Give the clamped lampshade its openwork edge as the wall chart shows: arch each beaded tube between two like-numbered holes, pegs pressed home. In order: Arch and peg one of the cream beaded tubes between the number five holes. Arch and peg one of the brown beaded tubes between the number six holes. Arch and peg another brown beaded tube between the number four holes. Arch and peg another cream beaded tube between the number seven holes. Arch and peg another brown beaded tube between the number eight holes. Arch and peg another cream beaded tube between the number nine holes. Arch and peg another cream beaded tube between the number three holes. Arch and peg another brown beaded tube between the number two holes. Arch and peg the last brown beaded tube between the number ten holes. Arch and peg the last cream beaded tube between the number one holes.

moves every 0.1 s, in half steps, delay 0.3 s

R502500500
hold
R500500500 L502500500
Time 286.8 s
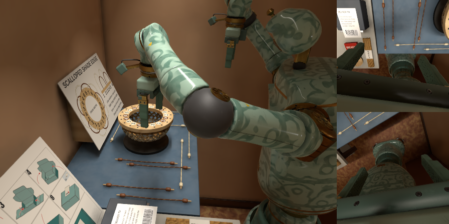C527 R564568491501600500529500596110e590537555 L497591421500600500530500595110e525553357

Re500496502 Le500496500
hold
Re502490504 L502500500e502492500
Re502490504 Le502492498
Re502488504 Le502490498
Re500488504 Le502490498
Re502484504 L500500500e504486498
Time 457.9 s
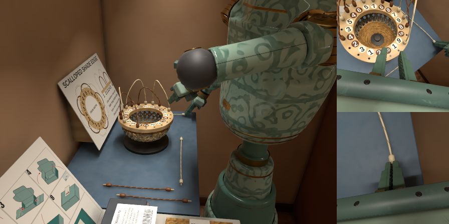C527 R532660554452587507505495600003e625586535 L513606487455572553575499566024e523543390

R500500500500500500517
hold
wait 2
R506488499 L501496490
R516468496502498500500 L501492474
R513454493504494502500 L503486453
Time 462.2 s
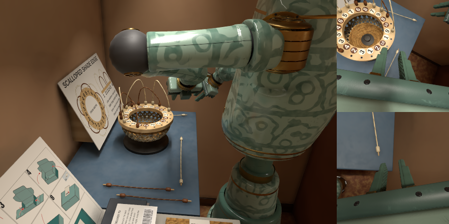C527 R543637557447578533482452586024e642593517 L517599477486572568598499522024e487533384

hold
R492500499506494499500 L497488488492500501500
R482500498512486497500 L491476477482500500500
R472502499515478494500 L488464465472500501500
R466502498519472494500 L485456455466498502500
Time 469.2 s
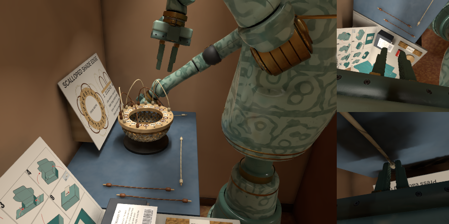C527 R460655549432574504494500400011e558575552 L504561438482595475597522512024e511472389

R510430497498498466500
R512426499498500462500
R512424499498500460500
R512426497498498460500
R512426497498498460500
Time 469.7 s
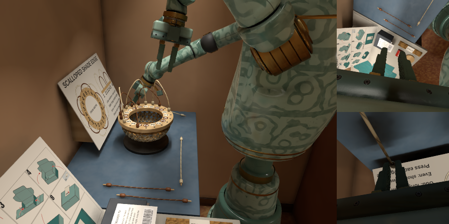C527 R462639549454589503494500400011e554561559 L504561438482595475597522512024e511472389

R512424497498500460500
R512426497498502460500
R511426495496502462500
R515430488496506466500
R518434482497512470500
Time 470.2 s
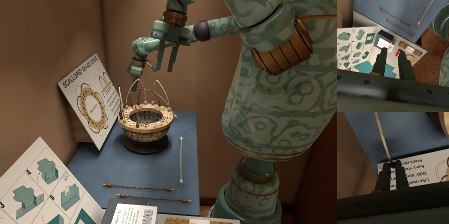C527 R466619549488599501494500400011e543549555 L504561438481595475597522512024e511472389

R520440476495518474500
R523444467494522479500
R526450459492528485500
R529454455493534489500
R531458450493538491500e515470525
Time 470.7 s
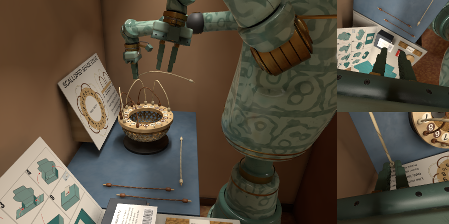C527 R470602544512599496481498402011e536540549 L504561438482595475597522512024e511472389

R531462450493538493500
R531466448493538493500
R529472449491538493500
R528476447491538493500
R529480449493538493500
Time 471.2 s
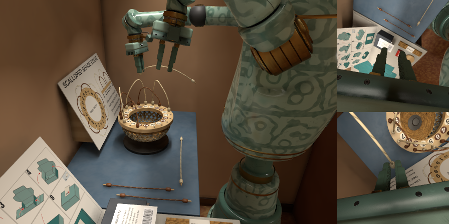C527 R478592531515598486450495413011e540534555 L504561438482595475597522512024e511472389

R529484449493538493500
R528486447491540493500
R529488449491538493500
R529490451493538493500
R527492451493536493500
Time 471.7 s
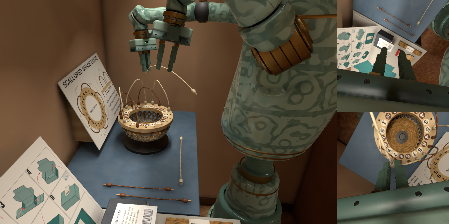C527 R485588517513596474423494436011e545531560 L504561438482595475597522512024e511472389

R527492449491536493500e513490513
R529494449491538493500
R527496453493536493500
R527496453493534495500
R523498455493532495500 L500502500
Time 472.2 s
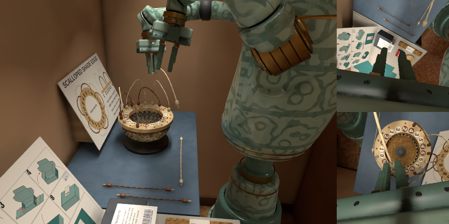C527 R492586504508593464406496467011e549529564 L504561438482595475597522512024e511472389

R520498462495528494500 L495522494
R517498470496524496500 L493544487500500500540
R514498476496518496500 L490554483500500500540
R510498481496514496500 L490552485500500500540
L495530492500500500521
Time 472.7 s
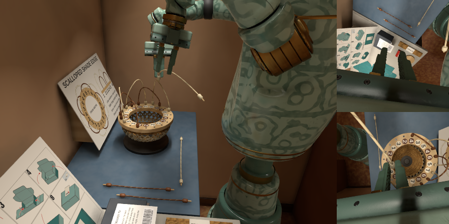C527 R498586493501591459400499495011e550528565 L503565437482595475597522512044e509474389

L500510496
R502498500
hold
hold
hold
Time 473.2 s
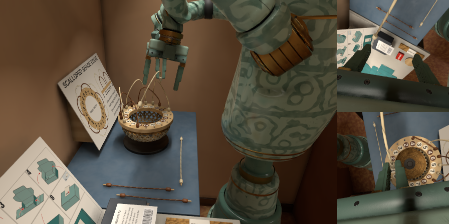C527 R499586491500590457400500502011e551528566 L502573434482595475597522512085e505478389

hold
hold
hold
hold
hold
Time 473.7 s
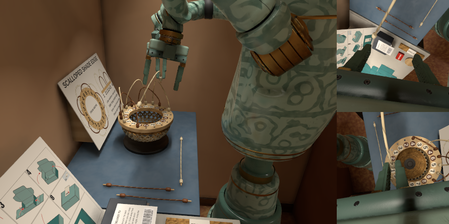C527 R499586491500590457400500502011e551528566 L502573434482595475597522512085e505478389

hold
hold
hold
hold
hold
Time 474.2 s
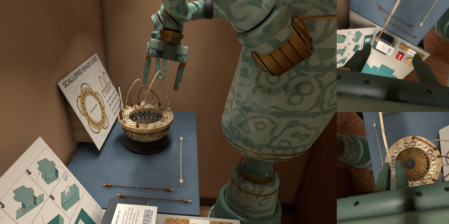C527 R499586491500590457400500502011e551528566 L502573434482595475597522512085e505478389

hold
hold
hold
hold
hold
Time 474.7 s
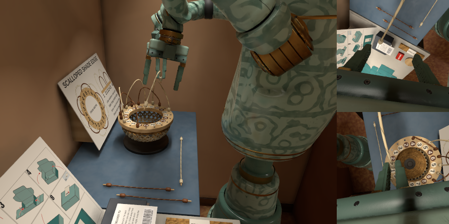C527 R499586491500590457400500502011e551528566 L502573434482595475597522512085e505478389

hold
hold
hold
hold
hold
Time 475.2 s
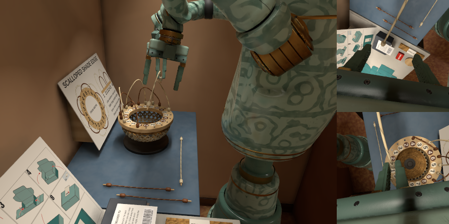C527 R499586491500590457400500502011e551528566 L502573434482595475597522512085e505478389

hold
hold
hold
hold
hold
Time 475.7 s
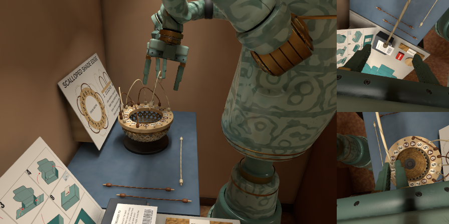C527 R499586491500590457400500502011e551528566 L502573434482595475597522512085e505478389

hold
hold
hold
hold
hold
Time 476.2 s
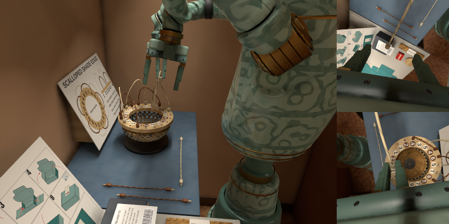C527 R499586491500590457400500502011e551528566 L502573434482595475597522512085e505478389

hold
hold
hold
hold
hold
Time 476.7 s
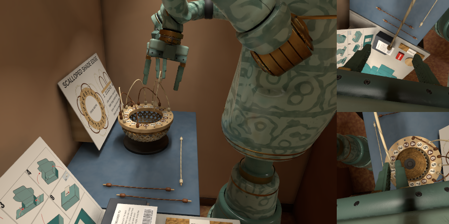C527 R499586491500590457400500502011e551528566 L502573434482595475597522512085e505478389

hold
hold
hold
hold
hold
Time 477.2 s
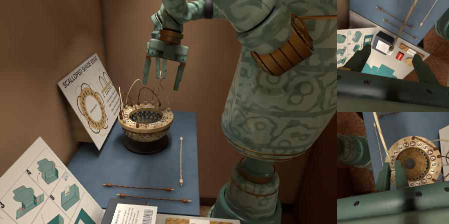C527 R499586491500590457400500502011e551528566 L502573434482595475597522512085e505478389

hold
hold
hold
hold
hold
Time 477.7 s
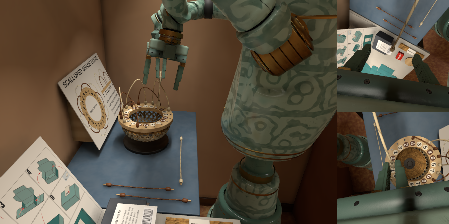C527 R499586491500590457400500502011e551528566 L502573434482595475597522512085e505478389

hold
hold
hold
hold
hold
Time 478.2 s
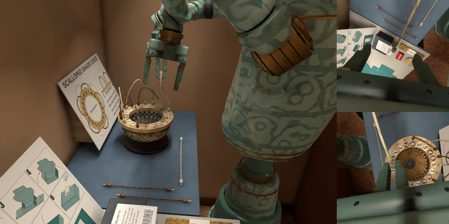C527 R499586491500590457400500502011e551528566 L502573434482595475597522512085e505478389

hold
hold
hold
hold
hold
